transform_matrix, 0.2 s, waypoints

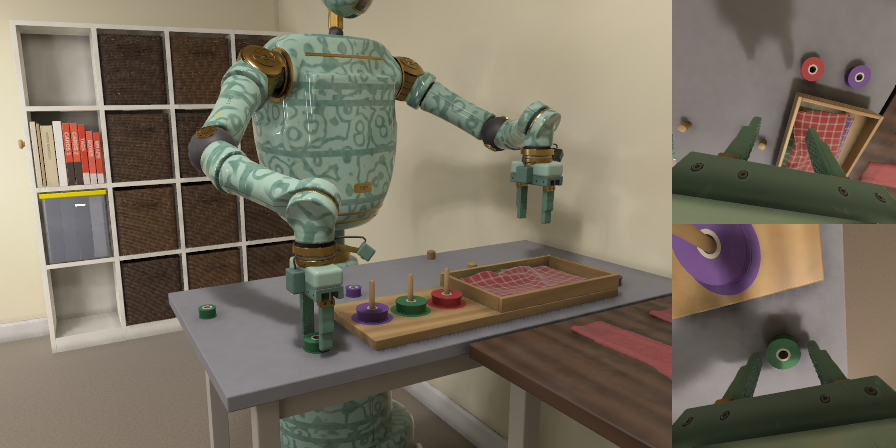R 505 -433 804, 0 -1 -100, 97 -25 1, 64. L 517 187 919, -1 0 -100, 97 -24 0, 62. Base. Camera 1181 -948 1155, -75 63 -20, 64 77 -2
right matrix: 0.254 0.967 0.003 0.505 0.967 -0.254 -0.011 -0.433 -0.009 0.005 -1.000 0.804; gripper: 0.064
left matrix: 0.241 0.970 -0.005 0.517 0.970 -0.241 -0.005 0.187 -0.006 -0.004 -1.000 0.919; gripper: 0.062
base: 0.000 0.000 0.000

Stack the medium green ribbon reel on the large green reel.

right matrix: 0.255 0.967 0.005 0.505 0.967 -0.254 -0.012 -0.433 -0.010 0.007 -1.000 0.799
left matrix: 0.241 0.970 -0.007 0.517 0.970 -0.241 -0.005 0.187 -0.007 -0.005 -1.000 0.919
